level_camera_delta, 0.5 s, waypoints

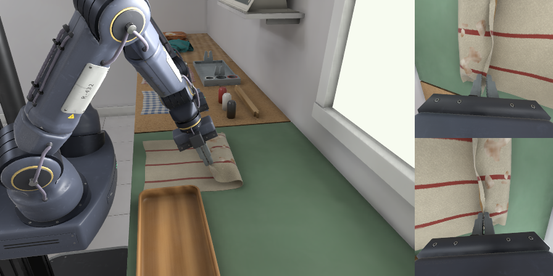R 5 482 743, 37 93 6, 92 -37 14, 2. L -19 481 918, 36 93 5, -92 37 -14, 10. Base. Camera 538, 0 48 88, 100 -1 0

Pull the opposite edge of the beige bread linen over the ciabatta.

R500500500500500500524 L500500500500500500516 B500500500
